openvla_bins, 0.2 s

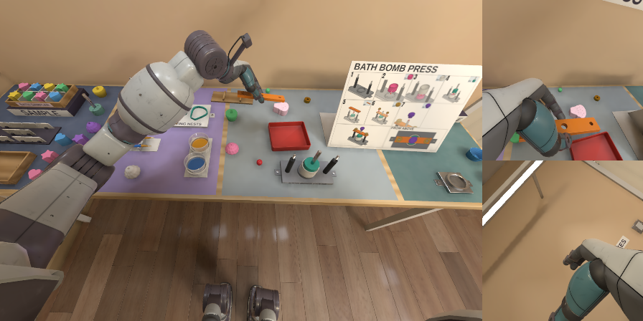R 465 -290 103, -73 -61 32, 68 -71 20, 119, tips 21 -14 152, 30 130 154, 6 130 155. L 65 -234 641, 62 53 58, 2 73 -69, 13, tips 21 -35 153, 24 -82 154, 9 -55 78. Base. Head 4 59. Camera 591, 0 -52 -85

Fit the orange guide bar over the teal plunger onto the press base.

128 128 128 128 128 128 255 128 128 128 128 128 128 128 128 128 148 147 103 128 128 127 0 128 128 128 128 128 128 128 128 128 128 128 128 128 128
